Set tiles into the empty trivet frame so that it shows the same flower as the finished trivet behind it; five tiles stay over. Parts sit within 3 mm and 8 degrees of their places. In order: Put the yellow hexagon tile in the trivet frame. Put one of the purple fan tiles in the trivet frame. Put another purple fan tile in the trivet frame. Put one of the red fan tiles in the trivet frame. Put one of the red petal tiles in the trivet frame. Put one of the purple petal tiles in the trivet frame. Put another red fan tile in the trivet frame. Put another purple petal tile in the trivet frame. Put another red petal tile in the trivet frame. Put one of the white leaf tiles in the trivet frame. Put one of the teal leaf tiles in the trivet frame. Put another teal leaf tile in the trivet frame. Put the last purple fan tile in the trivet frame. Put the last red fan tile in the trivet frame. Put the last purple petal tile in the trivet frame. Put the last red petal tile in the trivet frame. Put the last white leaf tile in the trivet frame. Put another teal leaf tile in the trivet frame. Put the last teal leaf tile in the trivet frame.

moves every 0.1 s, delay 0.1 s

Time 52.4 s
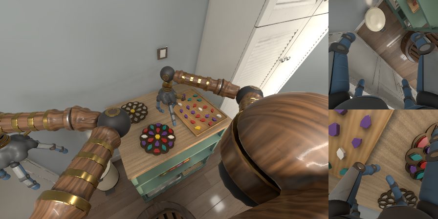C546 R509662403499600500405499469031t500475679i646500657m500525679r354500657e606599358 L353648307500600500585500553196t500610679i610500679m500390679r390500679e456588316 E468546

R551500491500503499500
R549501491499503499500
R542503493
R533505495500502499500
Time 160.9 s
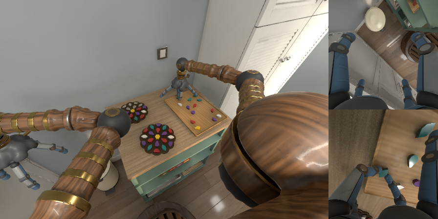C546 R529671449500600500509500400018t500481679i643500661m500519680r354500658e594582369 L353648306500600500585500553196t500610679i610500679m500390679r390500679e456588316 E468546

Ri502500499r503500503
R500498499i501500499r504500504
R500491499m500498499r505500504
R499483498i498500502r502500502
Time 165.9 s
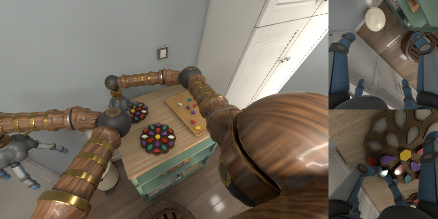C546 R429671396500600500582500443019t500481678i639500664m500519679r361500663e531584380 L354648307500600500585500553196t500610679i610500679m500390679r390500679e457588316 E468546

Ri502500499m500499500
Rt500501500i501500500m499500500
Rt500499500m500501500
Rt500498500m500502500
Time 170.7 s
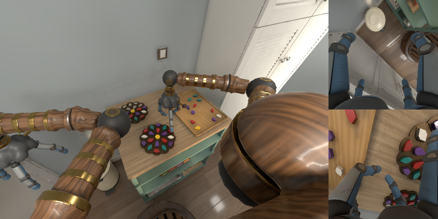C546 R509662394500600500400500498024t500478678i645500659m499522679r354500657e608587360 L353648307500600500585500553196t500610679i610500679m500390679r390500679e456588316 E468546

R521499498499519499500
R522499498500519499500
R521499498500519500500e515500488
R521499498500519500500e514501488
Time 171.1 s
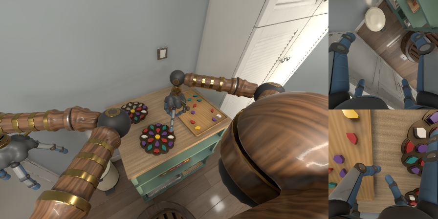C546 R518662394500600500404500527024t500478678i645500659m499522679r354500657e615589354 L353648307500600500585500553196t500610679i610500679m500390679r390500679e456588316 E468546

R521499499500519499500
R521499499500519499500
R521499498500519500500
R521499498500519500500
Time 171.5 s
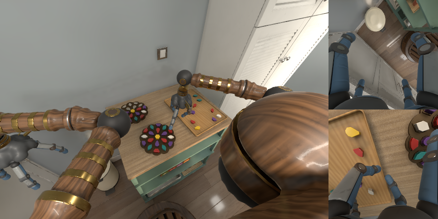C546 R528662394500600500416500554024t500478678i645500659m499522679r354500657e621591347 L353648307500600500585500553196t500610679i610500679m500390679r390500679e456588316 E468546

R521499498500519500500
R521499498500518500500e511502487
R521499499500518500500e511501487
R521498499500519499500
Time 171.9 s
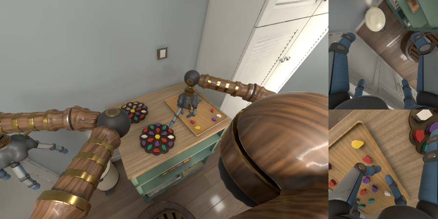C546 R537662394499600500435500576024t500478678i645500659m499522679r354500657e627592340 L353648307500600500585500553196t500610679i610500679m500390679r390500679e456588316 E468546

R521498498500519499500
R521499498500519500500
R521499498500519500500
R521499498500519500500
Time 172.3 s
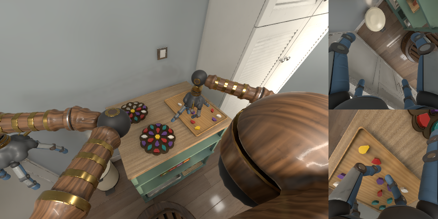C546 R547662393500600499460500592024t500478678i645500659m499522679r354500657e632594333 L353648307500600500585500553196t500610679i610500679m500390679r390500679e456588316 E468546

R521499498500519500500e509502486
R521499499500519499500
R521499499500519499500
R521499498500519500500
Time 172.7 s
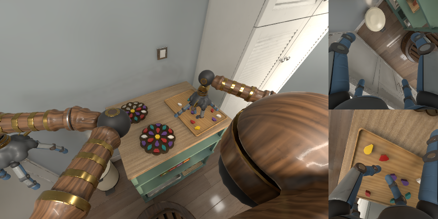C546 R556662393500600499488501599024t500478678i645500659m499522679r354500657e636595327 L353648307500600500585500553196t500610679i610500679m500390679r390500679e455588316 E468546

R521499498500519500500
R521499498500519500500
R521499498500519500500e506502487
R521499499500519499500
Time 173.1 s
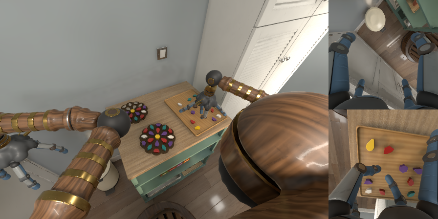C546 R565662393499600499518501598024t500478678i645500659m499522679r354500657e639598319 L353648307500600500585500553196t500610679i610500679m500390679r390500679e455588316 E468546

R522499499500518499500
R521499498500518500500
R521499498501519500500
R521500498501519499500
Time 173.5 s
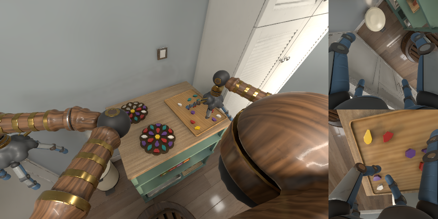C546 R575663393499600500545500589024t500478678i645500659m499522679r354500657e642600313 L353648307500600500585500553196t500610679i610500679m500390679r390500679e455588316 E468546

R519501498500517499500e503503491
R515501499500514500500e503501493
R512501499500511500500e504493496
R511501499500510500500e509468500
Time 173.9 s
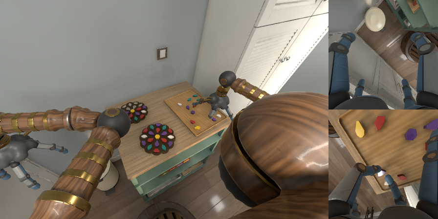C546 R582663393499600500564500577024t500478678i645500659m499522679r354500657e644599308 L353648307500600500585500553196t500610679i610500679m500390679r390500679e455588316 E468546

R512501498500511500500e512444503
R513501498500511500500e509445504
R509500498500508500500e504466503
R504499499e501487502
